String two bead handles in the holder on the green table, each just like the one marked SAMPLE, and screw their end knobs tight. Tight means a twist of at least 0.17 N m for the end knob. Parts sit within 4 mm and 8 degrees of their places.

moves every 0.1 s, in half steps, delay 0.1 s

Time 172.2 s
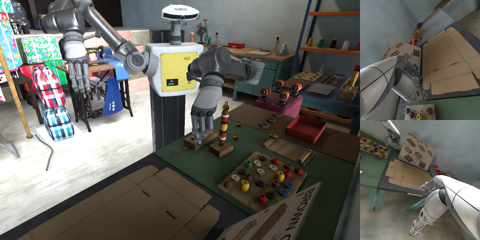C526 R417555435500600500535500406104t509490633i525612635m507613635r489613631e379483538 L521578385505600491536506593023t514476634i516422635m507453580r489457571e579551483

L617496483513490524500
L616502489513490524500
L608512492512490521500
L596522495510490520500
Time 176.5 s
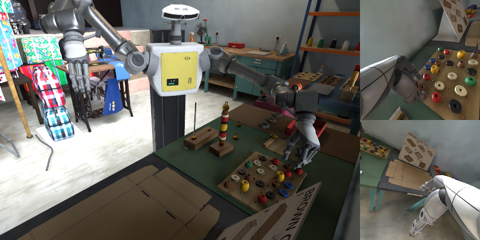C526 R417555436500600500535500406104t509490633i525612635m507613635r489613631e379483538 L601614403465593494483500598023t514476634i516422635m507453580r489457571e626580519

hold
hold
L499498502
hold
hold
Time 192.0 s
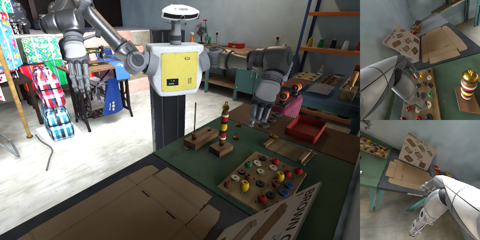C526 R417555436500600500535500406104t509490633i525612635m507613635r489613631e379483538 L566581411490599504541500591030t514483626i517420625m507453580r490457571e621555507

L546586449495504491500t501496497i500502499m500499500
L543588452495506491500t501496499
L537584460495506493500i500502500
L528576469495504493500t500497500
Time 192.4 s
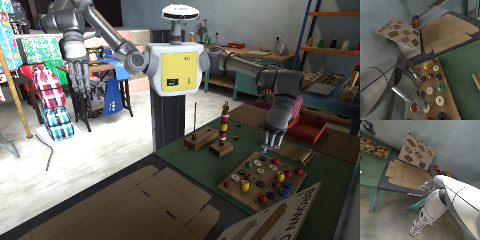C526 R417555436500600500535500406104t509490633i525612635m507613635r489613631e379483538 L575600400496600503545499589025t515479622i517423623m507453580r489457572e616562504

L520556481495502493500t500500499i500500501
L511536490495502496500t500497499i500503499m500500499r500500498
L504516497t500499500i500500499m500501500r500500499
Li500502499
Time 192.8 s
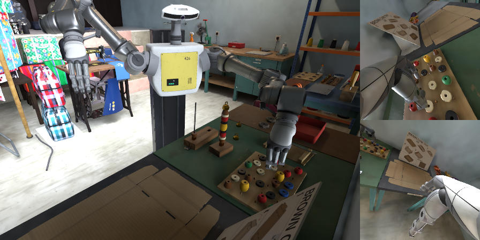C526 R417555435500600500535500406104t509490633i525612635m507613635r489613631e379483538 L579610396499600501547500588023t515477622i517423624m507453580r489457571e613568502

Lt500499501i500499501m500500501r500500501
hold
Lt500499500i500499500
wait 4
L495502506
L488508512
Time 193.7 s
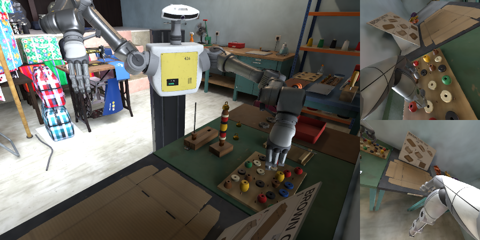C526 R417555436500600500535500406104t509490633i525612635m507613635r489613631e379483538 L579611395499600500547500588021t515475622i517424623m507453581r489457571e613569502

L481522516498500499500
L480534515
L486538511e498520504
L495534506e496518503
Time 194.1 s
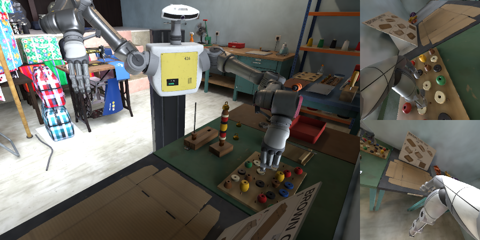C526 R417555436500600500535500406104t509490633i525612635m507613635r489613631e379483538 L576615398500600499547500588021t515475622i517424623m507453581r489457571e614572503

L501526503e496512500
L501520503
L501510503
hold
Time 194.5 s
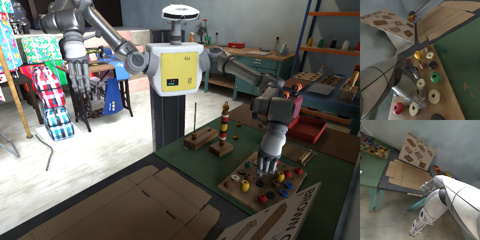C526 R417555435500600500535500406104t509490633i525612635m507613635r489613631e379483538 L575621398500600499547501588021t515475622i517424623m507453581r489457571e614575504

hold
Li500500501
Lt500498500i500501501
Lt501495500i500504500
hold
Lt501495500i501505500
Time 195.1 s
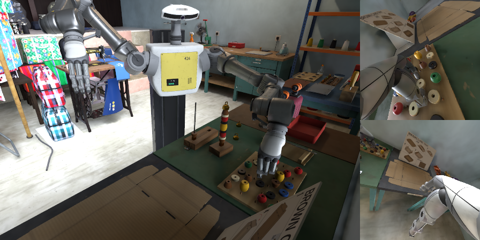C526 R417555436500600500535500406104t509490633i525612635m507613635r489613631e379483538 L575621398500600499547501588017t516472622i517425623m507453581r489457571e614575504

Lt501496500
Lt501496500i501504500
Lt500499500i499500500
Li500502500m500500498r500500498
Lm500500497r500500497
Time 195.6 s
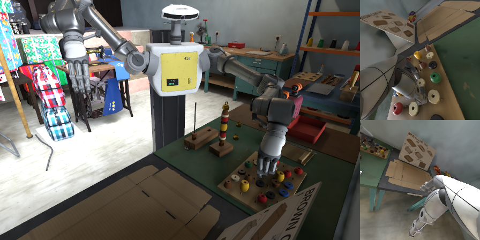C526 R417555436500600500535500406104t509490633i525612635m507613635r489613631e379483538 L575621398500600499547501588012t517469622i518428623m507453581r489457571e614575504

L503490504t500498500m500500496r500500497
L503478504m500500497r500499497
L501472503i500502499
L498474504i500503499m500500499
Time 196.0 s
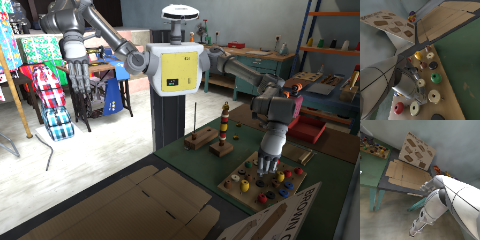C526 R417555435500600500535500406104t509490633i525612635m507613635r489613631e379483538 L575620398500600499547501588012t516469622i518428624m507453577r489456568e614574504

L490478511t500497499m500500499
L482480518
L473486529
L468492534
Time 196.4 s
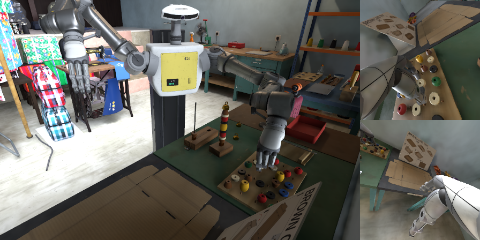C526 R417555436500600500535500406104t509490633i525612635m507613635r489613631e379483538 L573615400500600499547501588012t517469622i518428623m507453575r489456567e615572505

L468498534
L474500527
L486504515
L497508507
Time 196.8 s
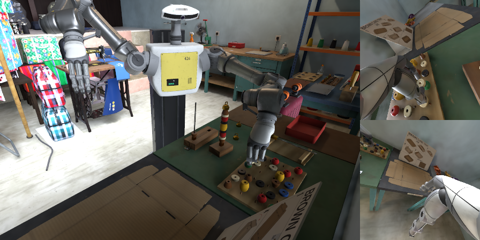C526 R417555436500600500535500406104t509490633i525612635m507613635r489613631e379483538 L567615406500600499547501588012t517468622i518428623m507453575r489456567e617574507

L501510503
L501510503
L501506503
hold
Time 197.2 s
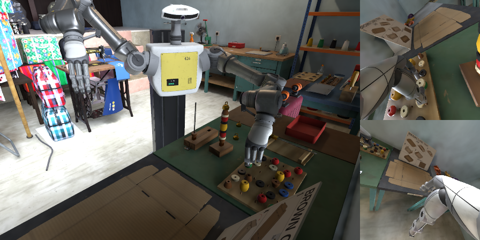C526 R417555436500600500535500406104t509490633i525612635m507613635r489613631e379483538 L566616406500600499547501588012t517468622i518428623m507453575r489456567e617575507

hold
hold
L501482503500498500500
L501462503500496500500
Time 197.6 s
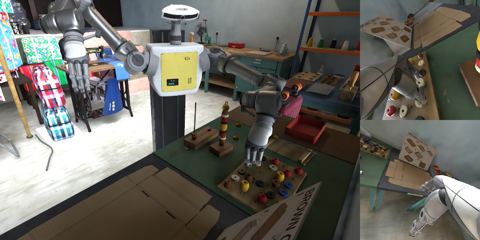C526 R417555436500600500535500406104t509490633i525612635m507613635r489613631e379483538 L566617406500600499547501588012t517468622i518428623m507453575r489456567e617575507

L502438510500492500500
L503420521500486500500e517458506
L505406536500480500500
L504398548500476500500
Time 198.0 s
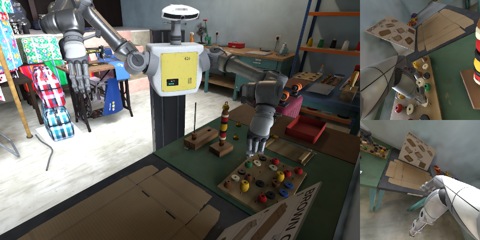C526 R417555435500600500535500406104t509490633i525612635m507613635r489613631e379483538 L566606408500600499541501591012t517468622i518428623m507453575r489456567e619570508

L501400558500476500500
L499402562500476500500
L497406567502476501500
L491406571502476501500
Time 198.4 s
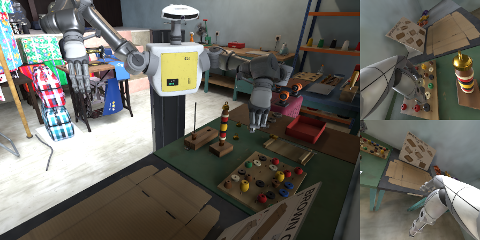C526 R417555436500600500535500406104t509490633i525612635m507613635r489613631e379483538 L567586419500600498525502597012t517468622i518428623m507453575r489456567e625560512

L480412575503476499500
L468416576503476499500e501436503
L453426575503476499500e489440490
L437436572504476500500e479446479
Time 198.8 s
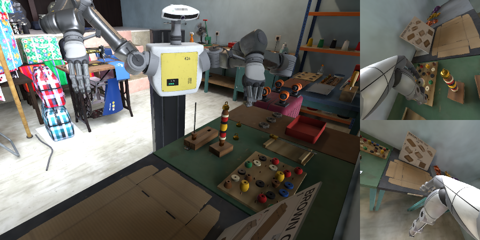C526 R417555436500600500535500406104t509490633i525612635m507613635r489613631e379483538 L563568433500600498508502600012t517468622i518428623m507453575r489456567e628549515

L418460561504476502500
L403484549503476499500
L396510532503476499500e435448445
L396528519503476499500e427436448
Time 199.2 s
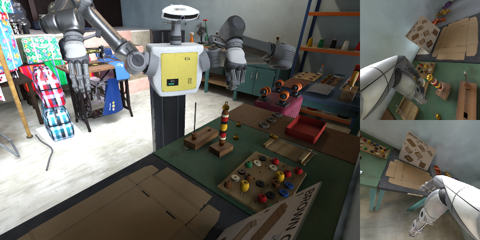C526 R417555436500600500535500406104t509490633i525612635m507613635r489613631e379483538 L547559446500600499490501600012t517468622i518428623m507453575r489456567e621540508

L405542508502478501500e426450451
L421546502500482500500e432468456
L448538497500486500500e449474471
L470524497499492502500t499498499e468482484
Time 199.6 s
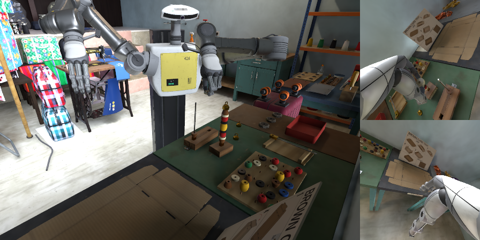C526 R416555436500600500535500406104t509490633i525612635m507613635r489613631e379483538 L527567447501600500474500597012t517468622i518428623m507453575r489456567e606529498

L487512500499496502500e484494492
Le497504496
hold
hold
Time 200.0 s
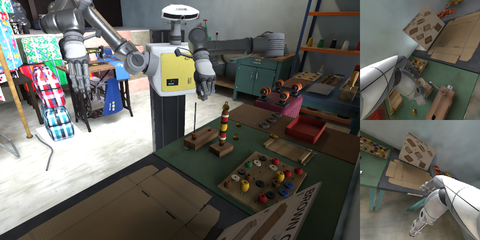C526 R417555436500600500535500406104t509490633i525612635m507613635r489613631e379483538 L523571447500600500470500595012t517469622i518428623m507453575r489456567e602527496

hold
L494498499
L484498497t499498500
L476502495
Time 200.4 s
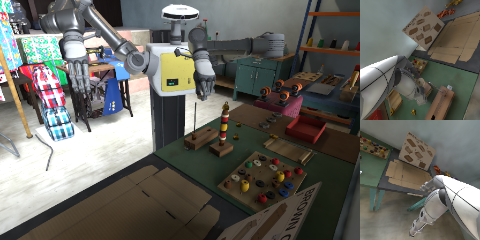C526 R417555436500600500535500406104t509490633i525612635m507613635r489613631e379483538 L522571446500600500470500596012t517469622i518428623m507453575r489456567e602527496

L474508494
L484512497
L496512500t499497499
L503508504
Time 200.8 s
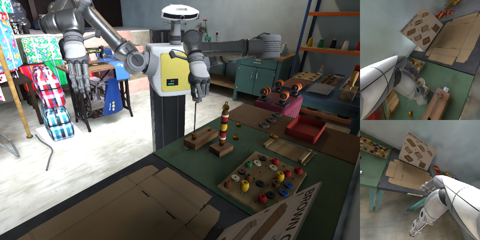C526 R416555435500600500535500406104t509490633i525612635m507613635r489613631e379483538 L518573445501600500470500596012t516469622i518428623m507453575r489456567e597528493

L503502504
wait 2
L501500503
L501502503
L501506503
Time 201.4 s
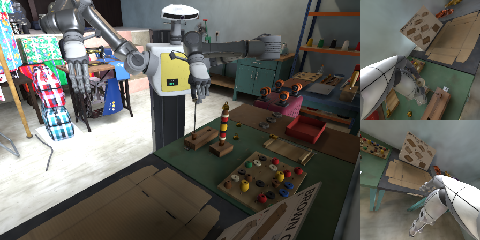C526 R416555436500600500535500406104t509490633i525612635m507613635r489613631e379483538 L518574445500600500470500596012t516469622i518428623m507453575r489456567e597529493

L501508503
L501514503
L503518504498500504500
L503524504497500512500
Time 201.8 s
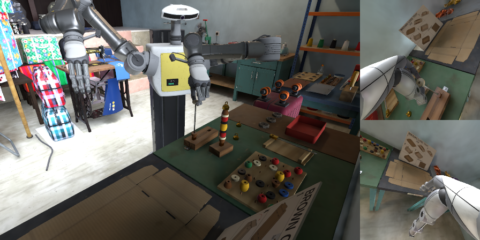C526 R417555436500600500535500406104t509490633i525612635m507613635r489613631e379483538 L518575445500600500470500596012t516469622i518428623m507453575r489456567e597530492

L505526504494500522500
L505530503492500527500
L505534503490500531500
L503542504489500532500
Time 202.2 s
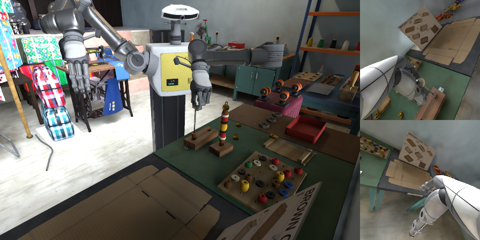C526 R417555436500600500535500406104t509490633i525612635m507613635r489613631e379483538 L518581445488599496470500596012t516469622i518428623m507453575r489456567e603538494

L503552504490500531500e543580525
L503560504493500523500e535576528
Re500500496 L503566504496500518500e524574520
L501574503e513570515
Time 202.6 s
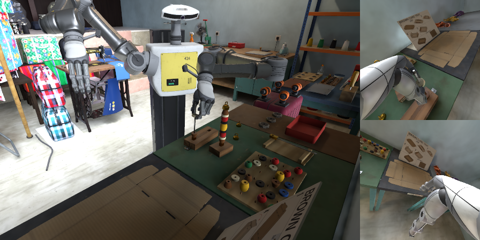C526 R417555436500600500535500406104t509490633i525612635m507613635r489613631e379484538 L518590445470595490470500596012t516469622i518428623m507453575r489456567e612554499

L501576503
L501564503
L501538503
L503518504
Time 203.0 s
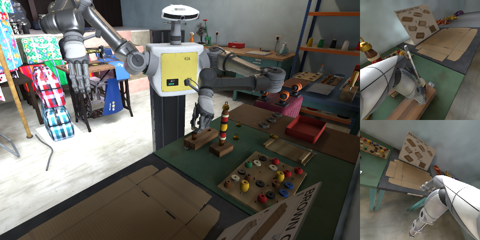C526 R417555436500600500535500406104t509490633i525612635m507613635r489613631e379483538 L517605445465593490470499596012t516469622i518428623m507453575r489456567e613566501

hold
hold
hold
Lt499499500i500501500
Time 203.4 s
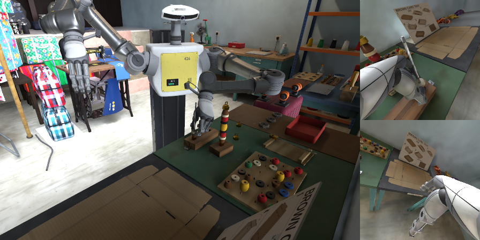C526 R417555436500600500535500406104t509490633i525612635m507613635r489613631e379483538 L518609445464593489470500596012t516469622i518428623m507453575r489456567e613569502

Lt500499500i500501500
Lt500501500i500499500
Lt500501500
Lt500502500i500499500
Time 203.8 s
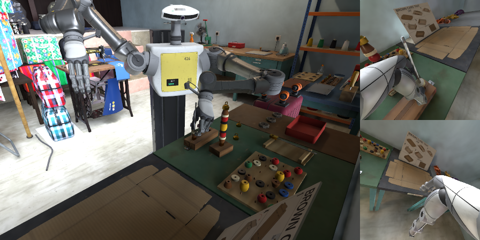C526 R417555436500600500535500406104t509490633i525612635m507613635r489613631e379483538 L518609445464593489470500595013t516469622i518428624m507453575r489456567e613569502

Li500498500
Lt499505500i499495500
Lt499505500m500500502r500501502
Lm500500504r500501503
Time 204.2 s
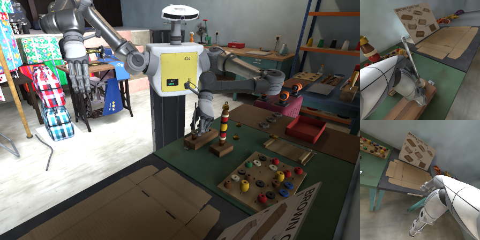C526 R417555436500600500535500406104t509490633i525612635m507613635r489613631e379483538 L518609445464593489470500595018t516473622i517424624m507453575r489456567e613569502

Lr500501503
L506498505t500501500m500500503r500500502
L518498509r500500502
L530496512
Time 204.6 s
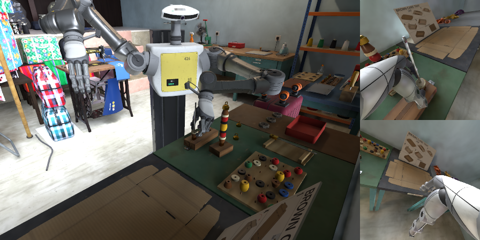C526 R417555435500600500535500406104t509490633i525612635m507613635r489613631e379483538 L518609445464593489470500596022t515476622i517422624m507453580r489457570e613569502

L540490514498504499500
L536470522499510497500e537466529
L527442531501516498500e539444530
L516416541502522496500e533422524
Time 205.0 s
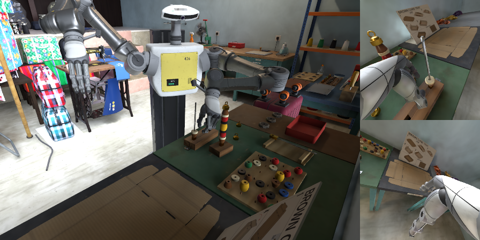C526 R417555436500600500535500406104t509490633i525612635m507613635r489613631e379483538 L525606448465593490473501596022t515476622i517422624m507453580r489457571e620566508

Re502502496 L506402547500526496500e528412525
L499394548501528494500
L494388546501528494500
L494386541501528494500
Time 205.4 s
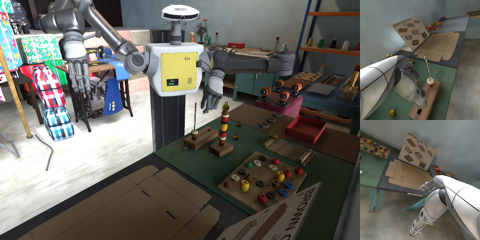C526 R417555436500600500535500406104t509490633i525612635m507613635r489613631e379483538 L527585458467594496492501600022t515476622i517422624m507453580r489457571e626549513

L494384537501530494500
L500394524502528496500
L506410505502522496500
L513438482502518496500
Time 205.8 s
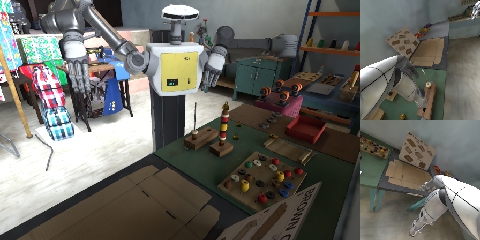C526 R416555436500600500535500406104t509490633i525612635m507613635r489613631e379483538 L526563464471596502512501599022t515476622i517422624m507453580r489457571e627531518

L521470457502518496500
L523492442499518497500e497508492
L525500439499516497500e494508488
L520492454499514497500
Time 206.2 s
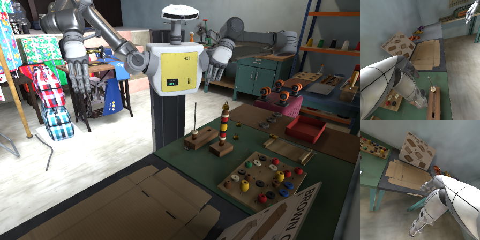C526 R417555435500600500535500406104t509490633i525612635m507613635r489613631e379483538 L530558454474596507524500597022t515476622i517422624m507453580r489457571e627527519

L512480475498510499500
L503478493498506499500
L502486501
hold
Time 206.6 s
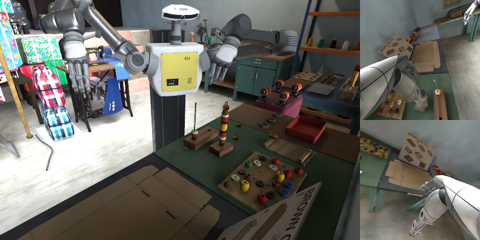C526 R417555436500600500535500406104t509490633i525612635m507613635r489613631e379483538 L532555449475597508531500595022t515476622i517422624m507453580r489457571e626526518

hold
hold
L512500497500498500500
L528500489499494502500
L551504476499490502500
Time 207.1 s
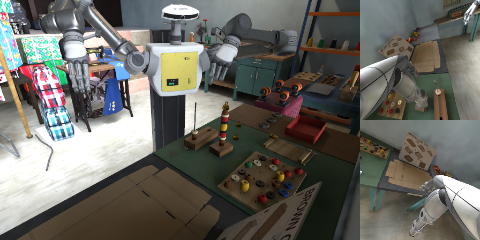C526 R417555436500600500535500406104t509490633i525612635m507613635r489613631e379483538 L533555449476597508530500595022t515476622i517422624m507453580r489457571e626526518

L570510465499486502500
L585522456500482504500
L593532454500480504500
L593542454498478504500
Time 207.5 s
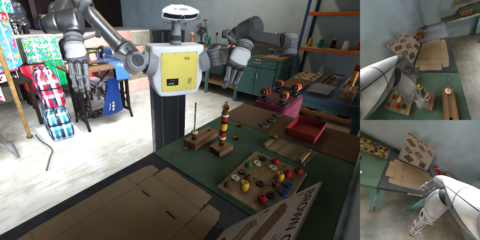C526 R417555436500600500535500406104t509490633i525612635m507613635r489613631e379483538 L546557441473596506521500598022t515476622i517422624m507453580r489457571e630530522

L590550455499478502500
L587560457499480502500e516532517
L584566458499480502500
L580568458498478504500
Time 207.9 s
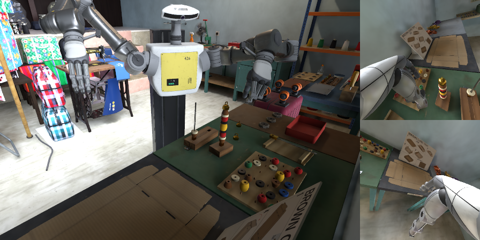C526 R417555436500600500535500406104t509490633i525612635m507613635r489613631e379483538 L562566432470595502508500600022t515476622i517422624m507453580r489457571e634537526

L576572461498478504500
L574578462498478504500
L570584465498478504500
L565586467498478504500
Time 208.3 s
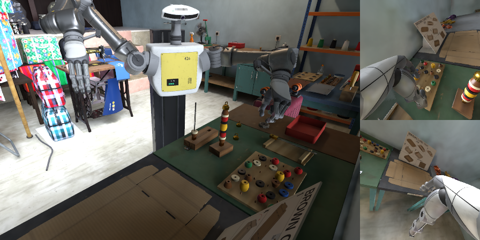C526 R417555436500600500535500406104t509490633i525612635m507613635r489613631e379483538 L580583422467594497492500600022t515476622i517422624m507453580r489457571e636546528

L561588469499478502500
L552586474499480502500e495546491
L541578480499482502500
L528558487497486501500
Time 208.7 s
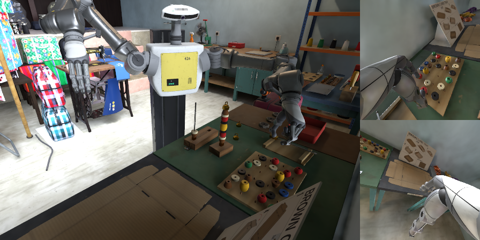C526 R417555436500600500535500406104t509490633i525612635m507613635r489613631e379483538 L593601415466594493477499597022t515476622i517422624m507453580r489457571e637556528

L514536493497492501500
L505516498
L500504500
hold
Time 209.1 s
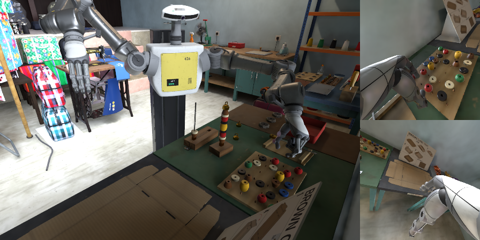C526 R417555436500600500535500406104t509490633i525612635m507613635r489613631e379483538 L597610413466593490471500596022t515476622i517422624m507453580r489457571e636561528

hold
hold
L493502501
L485506499
L479520497500498500500
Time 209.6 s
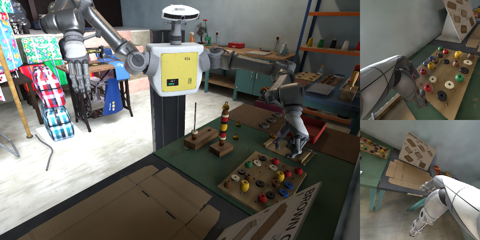C526 R417555436500600500535500406104t509490633i525612635m507613635r489613631e379483538 L597610413466593490471500596022t515476622i517422624m507453580r489457571e636562527

L478530496
L483536499
L493532501
L499526502
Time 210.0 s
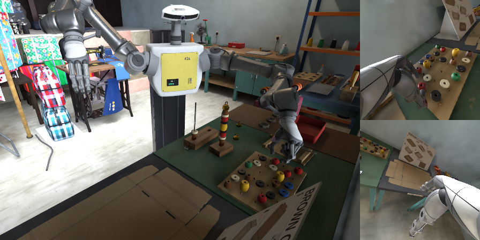C526 R417555436500600500535500406104t509490633i525612635m507613635r489613631e379483538 L593616412466593490470500595022t515476622i517422624m507453580r489457571e634566525

L499518502
L499508502
L501502503
hold
